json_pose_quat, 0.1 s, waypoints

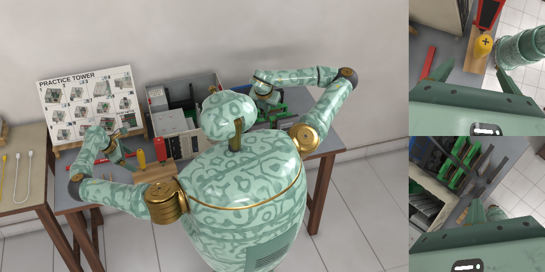R 387 -338 1080, 20 -28 -94, -82 -58 0, 0. L 542 216 932, -9 -52 -85, -98 18 0, 96. Base. Camera -685 432 2238, 65 -29 -70, -46 -88 -6
{"right": {"position": [0.387, -0.338, 1.080], "rotation": [0.078, 0.875, -0.452, 0.154], "gripper": 0.000}, "left": {"position": [0.542, 0.216, 0.932], "rotation": [0.208, 0.616, -0.739, 0.177], "gripper": 0.096}, "base": [0.000, 0.000, 0.000]}

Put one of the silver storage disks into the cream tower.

{"left": {"position": [0.541, 0.215, 1.030], "rotation": [0.213, 0.618, -0.736, 0.178]}, "base": [0.000, 0.000, -0.001]}
